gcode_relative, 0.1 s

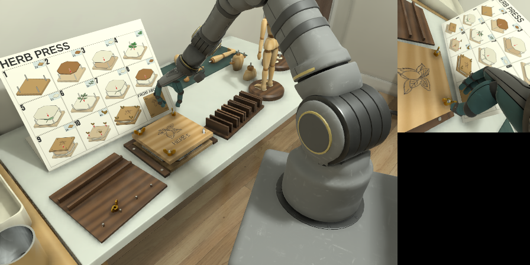R 484 -270 82, 0 -1 -100, 97 24 0, 30, tips 12 19 105, 17 61 105, 3 61 105. Base. Camera 112 434 586, 30 -73 -61, -93 -36 -2

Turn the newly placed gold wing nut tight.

G91 G1 X-2.3 Y1.3 Z0.4 A-0.1 B0.0 C4.8 S29.8
